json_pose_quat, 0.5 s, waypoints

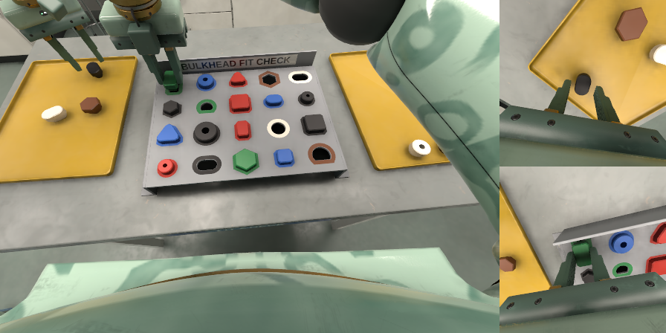R 523 146 71, -1 1 -100, 6 -100 -1, 26. L 614 358 45, -1 1 -100, -57 82 1, 41. Base. Head -2 66. Camera 191 -2 357, 41 -2 -91, -4 -100 0
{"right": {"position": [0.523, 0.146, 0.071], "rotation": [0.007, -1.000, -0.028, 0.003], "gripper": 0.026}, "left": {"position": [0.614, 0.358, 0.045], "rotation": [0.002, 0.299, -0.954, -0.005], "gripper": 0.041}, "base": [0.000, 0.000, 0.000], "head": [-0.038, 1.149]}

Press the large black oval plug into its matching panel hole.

{"right": {"position": [0.522, 0.146, 0.049], "gripper": 0.000}, "left": {"position": [0.614, 0.358, 0.028], "gripper": 0.001}}
